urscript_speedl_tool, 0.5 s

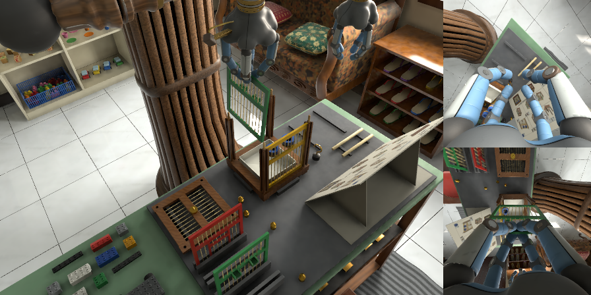R 30 497 712, -4 100 7, 16 -6 98, 8, tips 0 -14 177, 12 -1 178, -1 14 178, -13 2 178. L 379 633 1001, 0 100 0, 86 0 51, 37, tips 0 28 179, 28 0 179, 0 -28 179, -27 0 178. Base. Camera 973, -5 73 68, 100 7 0

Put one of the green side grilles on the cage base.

speedl(in_tool([-0.012, -0.011, 0.019, 0.00, 0.00, 0.00]), a=5) # right
rq_move(255) # right
set_thumb([-0.002, 0.000, 0.000]) # right
set_index([0.000, 0.000, 0.000]) # right
set_middle([0.002, 0.000, -0.001]) # right
set_ring([0.000, 0.000, 0.000]) # right
speedl(in_tool([0.001, 0.000, 0.000, 0.00, 0.00, 0.00]), a=5) # left
rq_move(207) # left
set_thumb([0.000, 0.000, 0.000]) # left
set_index([0.000, 0.000, 0.000]) # left
set_middle([0.000, 0.000, 0.000]) # left
set_ring([0.000, 0.000, 0.000]) # left
set_base([0.000, 0.000, 0.000])
